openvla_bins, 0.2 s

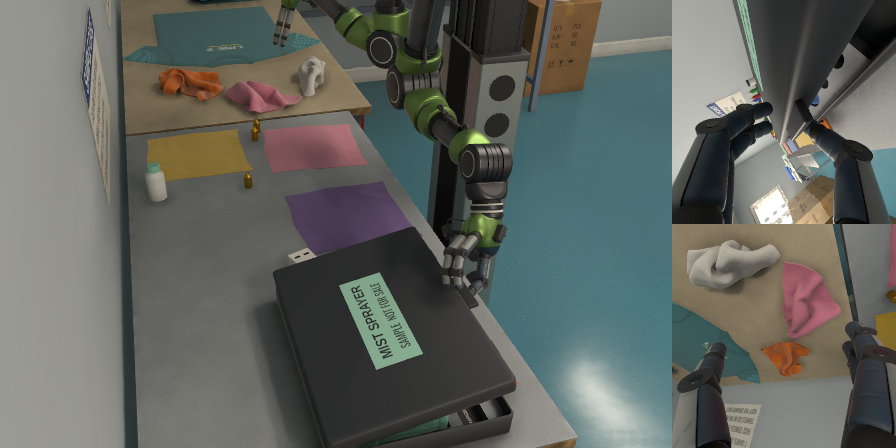R -155 -591 2031, -24 65 72, -15 71 -69, 126, tips 0 -75 146, 12 74 147, -12 74 147. L 218 111 1183, -43 81 -40, 57 59 57, 26, tips 0 23 146, 12 -21 146, -12 -20 146. Base. Camera 884, 0 -83 -56

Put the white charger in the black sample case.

128 128 128 128 128 128 255 128 128 128 128 128 128 128 128 128 123 116 119 126 135 124 47 128 127 128 128 128 128 128 128 128 128 128 128
